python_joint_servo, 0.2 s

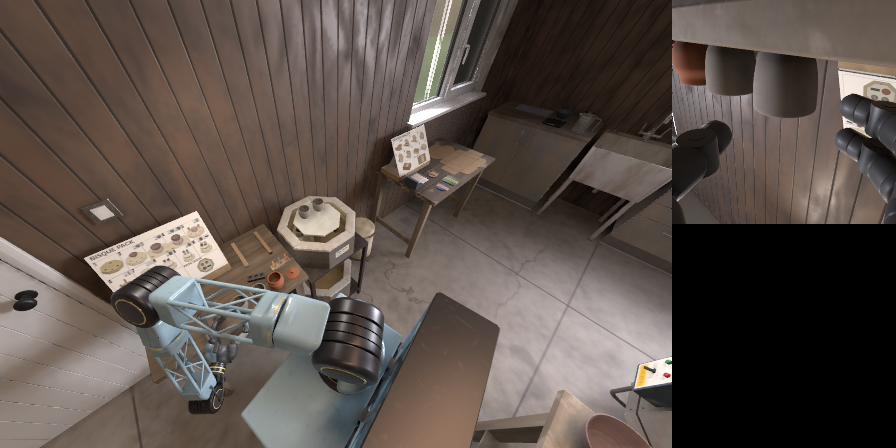R joints -24 87 19 105 80 -111 -81, 569 109 68, 62 -79 0, 79 62 1, 86, tips 0 -56 176, 30 53 178, 0 54 178, -30 123 159. Torso joints 679. Base. Head -52 46. Camera -11 140 1032, 43 -55 -72, -79 -61 0
arm.servo_j([-0.413, 1.521, 0.335, 1.840, 1.401, -1.937, -1.418])
arm.gripper.move(0.086)
arm.move_thumb(0.000, -0.056, 0.176)
arm.move_index(0.030, 0.053, 0.178)
arm.move_middle(0.000, 0.054, 0.178)
arm.move_ring(-0.030, 0.123, 0.159)
torso.move(0.679)
base.move(0.000, 0.000, 0.000)
head.move(-0.913, 0.802)

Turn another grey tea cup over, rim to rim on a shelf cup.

arm.servo_j([-0.454, 1.514, 0.235, 1.822, 1.417, -1.832, -1.413])
arm.move_index(0.030, 0.054, 0.178)
arm.move_middle(0.000, 0.053, 0.179)
arm.move_ring(-0.030, 0.126, 0.156)
torso.move(0.678)
